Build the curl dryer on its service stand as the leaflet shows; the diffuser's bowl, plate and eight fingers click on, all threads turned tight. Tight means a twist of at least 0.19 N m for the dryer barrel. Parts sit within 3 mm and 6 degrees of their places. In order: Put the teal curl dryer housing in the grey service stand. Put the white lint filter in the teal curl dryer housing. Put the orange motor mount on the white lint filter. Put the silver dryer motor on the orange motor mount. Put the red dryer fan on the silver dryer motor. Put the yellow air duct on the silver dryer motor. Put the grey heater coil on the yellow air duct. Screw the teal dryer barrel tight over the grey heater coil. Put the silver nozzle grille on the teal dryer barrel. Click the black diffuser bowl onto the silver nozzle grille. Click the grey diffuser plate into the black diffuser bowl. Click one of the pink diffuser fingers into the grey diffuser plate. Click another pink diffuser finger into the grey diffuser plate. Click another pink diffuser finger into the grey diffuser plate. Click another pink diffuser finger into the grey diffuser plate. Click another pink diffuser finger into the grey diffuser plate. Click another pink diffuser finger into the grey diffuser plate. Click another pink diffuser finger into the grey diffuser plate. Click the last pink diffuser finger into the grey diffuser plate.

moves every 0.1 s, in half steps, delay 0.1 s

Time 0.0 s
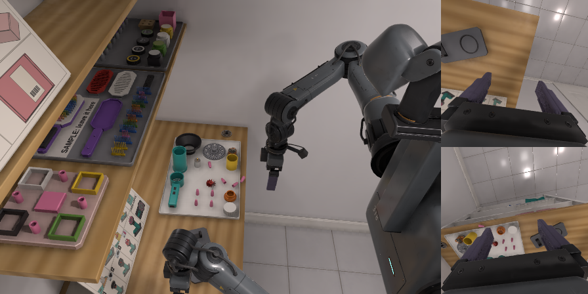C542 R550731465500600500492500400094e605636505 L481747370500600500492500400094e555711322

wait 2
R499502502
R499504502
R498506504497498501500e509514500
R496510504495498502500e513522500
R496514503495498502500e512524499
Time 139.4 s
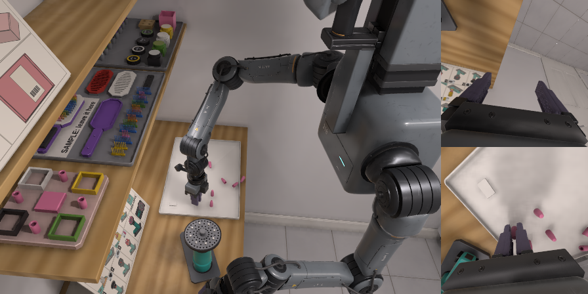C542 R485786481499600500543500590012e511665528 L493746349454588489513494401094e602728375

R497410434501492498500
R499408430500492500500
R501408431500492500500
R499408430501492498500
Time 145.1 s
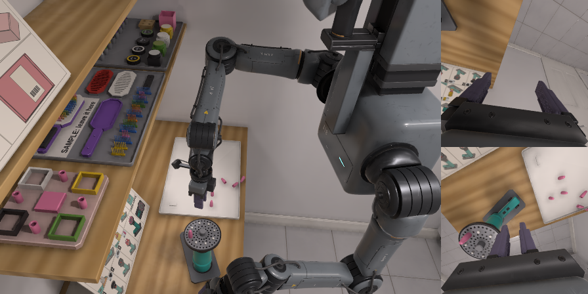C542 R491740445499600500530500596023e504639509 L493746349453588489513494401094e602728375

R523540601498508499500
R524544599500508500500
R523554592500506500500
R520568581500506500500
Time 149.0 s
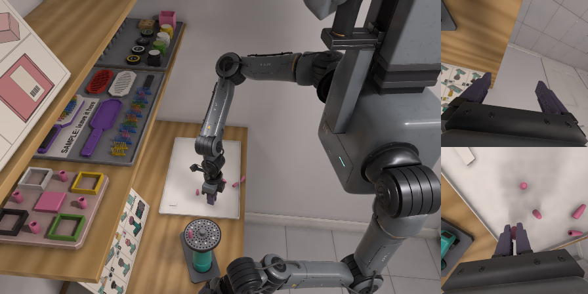C542 R500784482500600500538500592012e514664535 L493746349453588488513494401094e602728375

R498400481e496444513
R494404463e487448494
R491414442501502498500e478454469
R489428423
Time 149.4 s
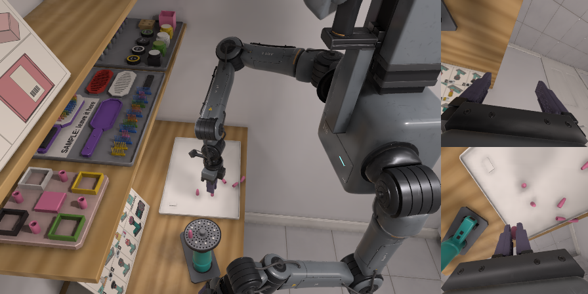C542 R499763478499600500538500592012e513652538 L493746349454588489513494401094e602728375

R487440411500502500500
R485450405500504500500
R484454402
R484454402500502500500
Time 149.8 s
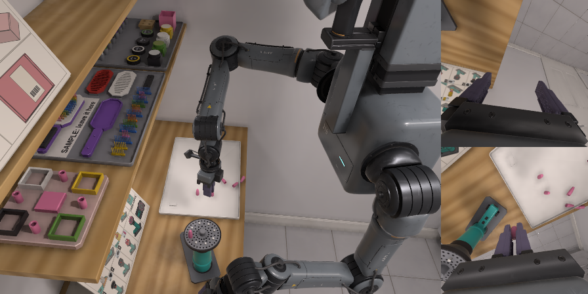C542 R496749460500600500541500591012e507646524 L493746349454588488513494401094e602728375

R486454403500502500500
R486456403500504500500e488464407
R484456402e495450403
R484454402500502500500e503450401
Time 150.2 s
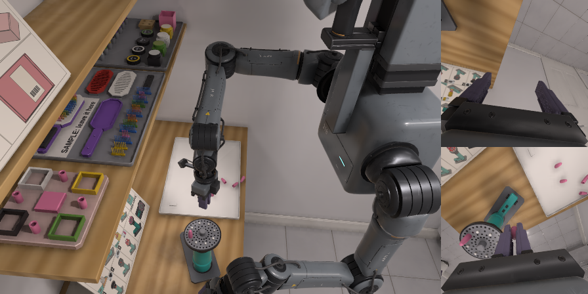C542 R493739438500600500543500590012e503641504 L493746349454588488513494401094e602728375

R484464402500502500500e510460400
R484480398500502500500e515480398
R488510413500502500500
R491542442499502502500
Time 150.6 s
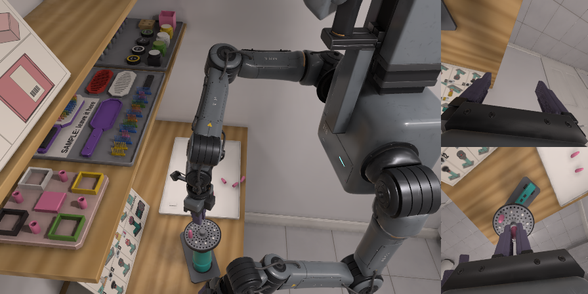C542 R490731416500600501544499590012e505633482 L493746349453588488513494401094e602728374

R495554470
R498544490
R499526497
hold
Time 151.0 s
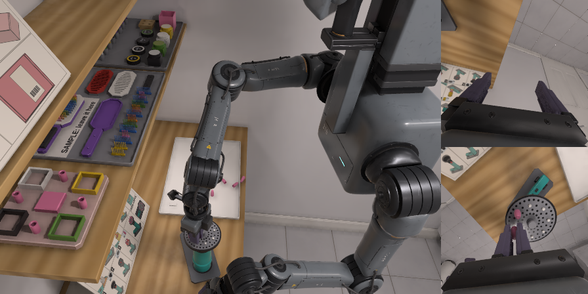C542 R488740408500600501545500589012e507640472 L493746349454588488513494401094e602728375

hold
hold
hold
hold
R499508502501500498500
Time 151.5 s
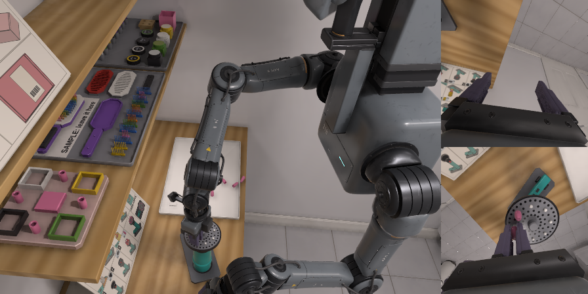C542 R488741407500600500545500589012e507641471 L493746349453588488513494401094e602728375

R499514502
R500516500
R500516500
R499514502
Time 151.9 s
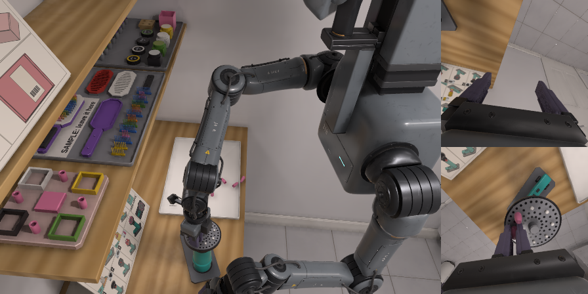C542 R488744408500600501545499589012e507642471 L493746349454588488513494401094e602728375

R501514503
R503518504
R504520504
hold
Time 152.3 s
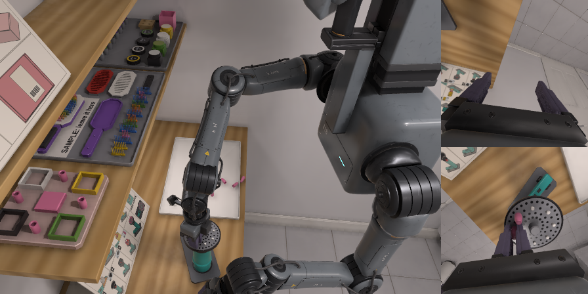C542 R488745407500600500545500589012e507643471 L493746349453588488513494401094e602728375

hold
R505514507
R504506506
R503500504
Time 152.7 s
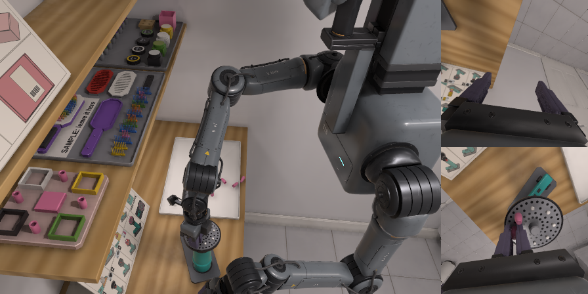C542 R488745407500600500545500589012e507643471 L493746349453588488513494401094e602728375

R501494503
R499492502
hold
hold
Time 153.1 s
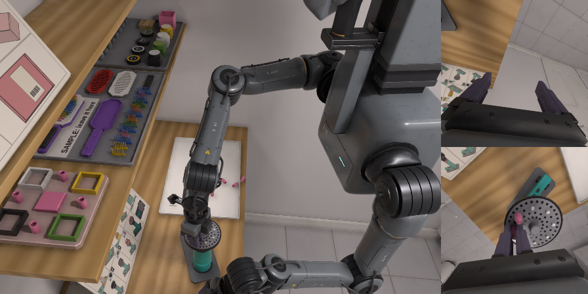C542 R488744408500600500545500589012e507643471 L493746349454588489513494401094e602728375

hold
R500496500500500500500
hold
R498496499
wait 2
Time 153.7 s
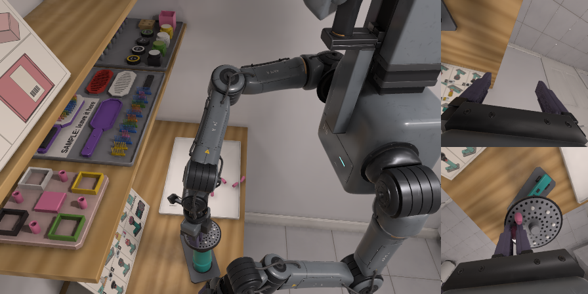C542 R488744408500600500545500589012e507643471 L493746349454588488513494401094e602728375

hold
R500502500500500500511
R500504500
R500504500
hold
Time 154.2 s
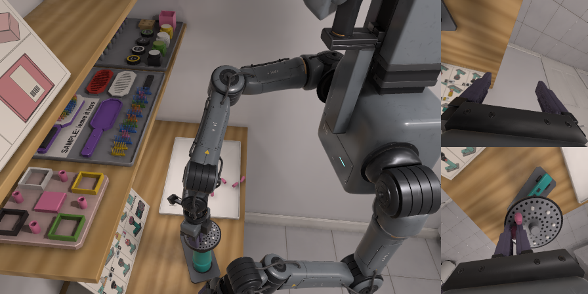C542 R488745408500600500545500589012e507643471 L493746349454588488513494401094e602728375

hold
R500498500
R500488500
R500474500
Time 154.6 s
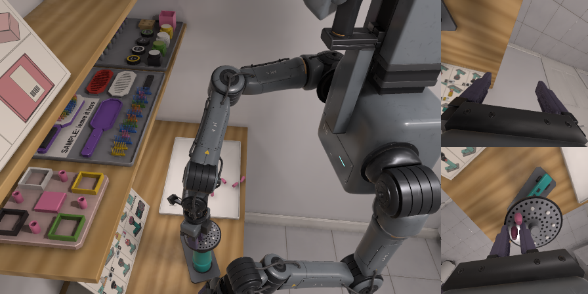C542 R488744408500600500545500589023e507643471 L493746349454588488513494401094e602728375

R500454500
R501440507
R504442536
R510454565500498500500e487458570
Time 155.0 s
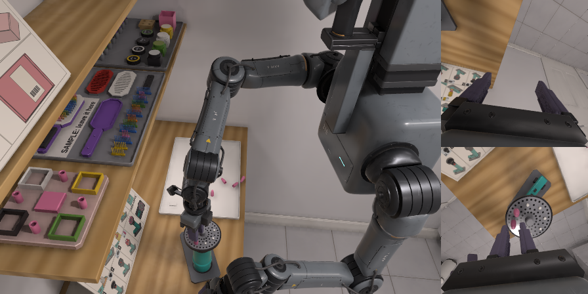C542 R488734409500600500545500589023e507637474 L493746349453588488513494401094e602728375

R512490587500496500500
R513524598501496498500
R516544602501496498500
R513548598500496500500
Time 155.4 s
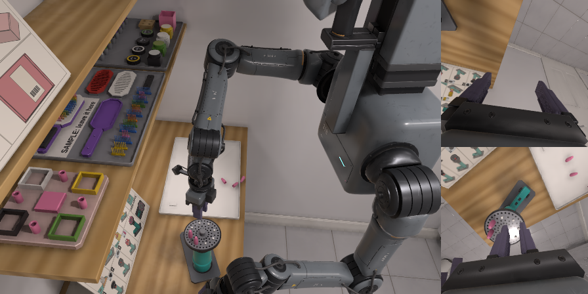C542 R491733429500600500543500590023e504633492 L493746349453588489513494401094e602728375

R513548598500496500500
R515546599500496500500e508516582
R514548601e512514578
R513550598500496500500e516516575
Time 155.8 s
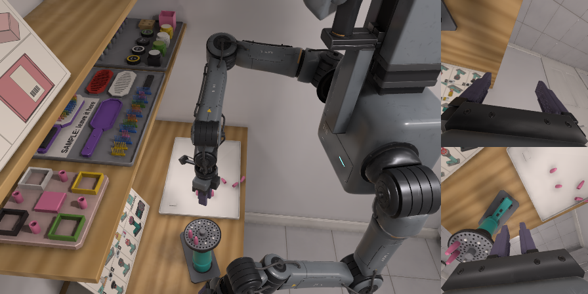C542 R494744451500600500540500592023e504637511 L493746349453588489513494401094e602728375

R515554595
R514558592500496500500
R512564589e528548574 Le503500499
R512568584500498500500e531550567
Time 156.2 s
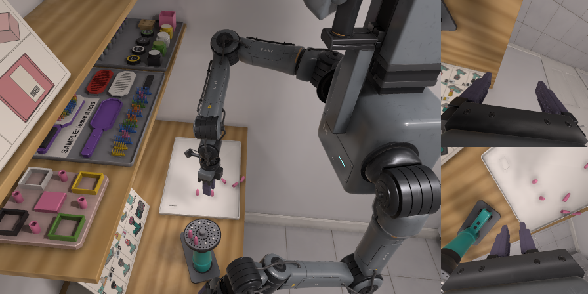C542 R497756472500600500537500593023e508642528 L493746349453588489513494401094e602728375

R512576580500498500500e535558560
R510580574e535558551
R510576565e529544537
R507564553e526538529
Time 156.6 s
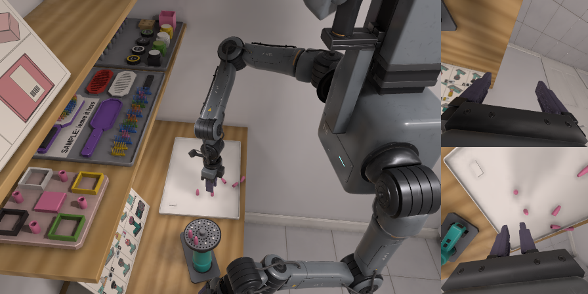C542 R500774489500600500537500593023e516654542 L493746349454588489513494401094e602728375

R504546538499498502500e526540524
R504528524
R501512512
hold
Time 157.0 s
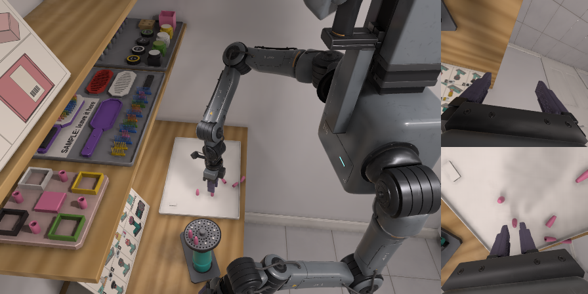C542 R501782496500600500536500593023e521662547 L493746349454588489513494401094e602728375

hold
hold
hold
R501510498
R501522498501500498500
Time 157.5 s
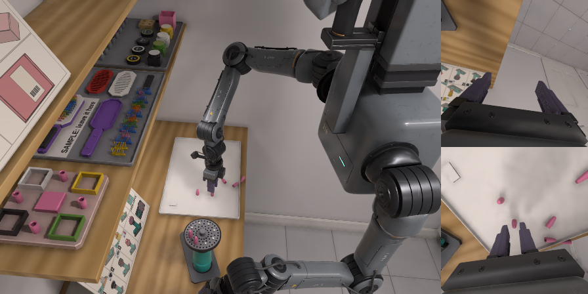C542 R501783496500600500536500593023e521662547 L493746349453588488513494401094e602728375

R501532498
R498536499
R500534500
R500526500
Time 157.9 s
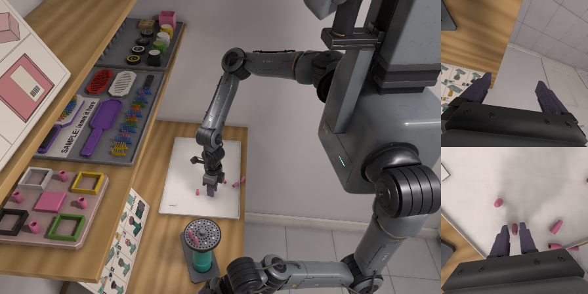C542 R500790496501600500536500593023e520666544 L493746349454588488513494401094e602728375

R500514500
hold
hold
hold
R500498500500502500477
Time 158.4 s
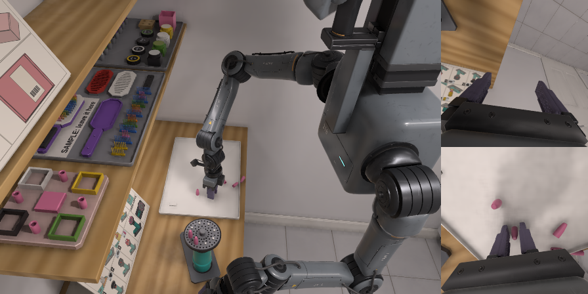C542 R501793496501600500536500593023e520668543 L493746349454588488513494401094e602728375

hold
R500500500
hold
hold
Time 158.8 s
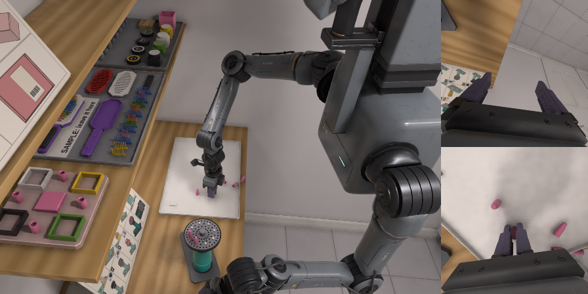C542 R501792496501600500536500593013e520668543 L493746349453588488513494401094e602728375

hold
R500494500
R500484500
R500462500
R500438500
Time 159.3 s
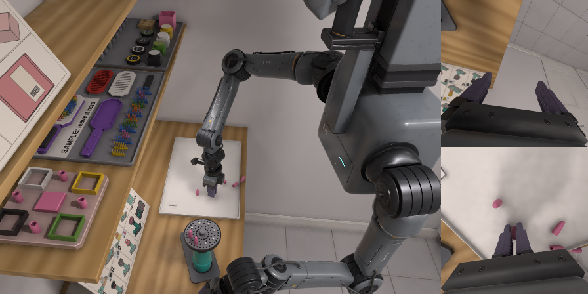C542 R501790496501600500536500593012e520667544 L493746349454588488513494401094e602728375

R499416497
R499402493500498500500e504442524
R499400479500496500500
R500406460501494498500
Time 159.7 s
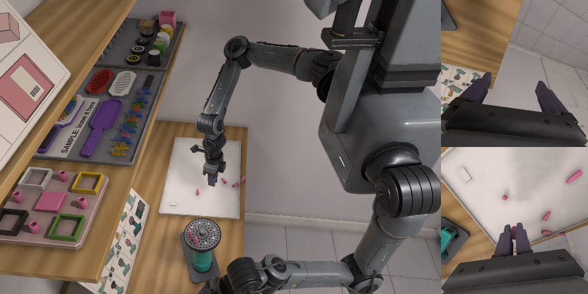C542 R500770495500600500536500593012e521657549 L493746349453588489513494401094e602728375

R502420434501492498500
R501436413501488498500
R502452403501486498500e451478424
R502462398500486500500
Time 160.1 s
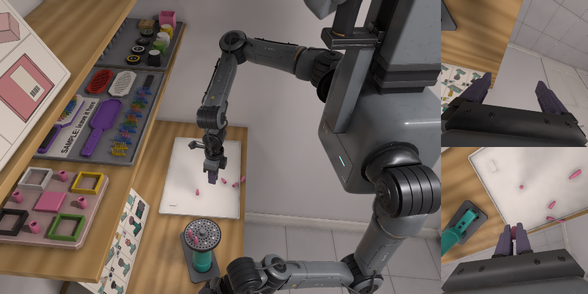C542 R501754479500600500528500596012e516649544 L493746349454588488513494401094e602728375

R500466397500486500500
R501466395500486500500
R501466395500486500500
R501466395500486500500
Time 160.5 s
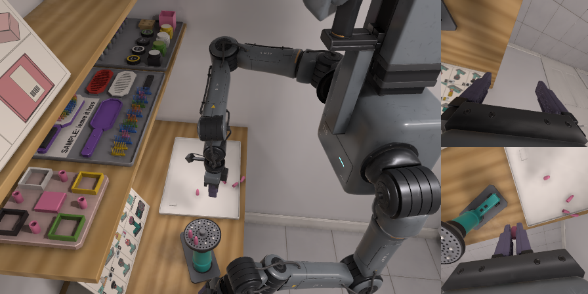C542 R501746456500600500518500598012e507646525 L493746349454588488513494401094e602729375

R502468398500486500500e479482402
R502468398500486500500e488464398
R501468395500486500500e496456393
R501472395500486500500
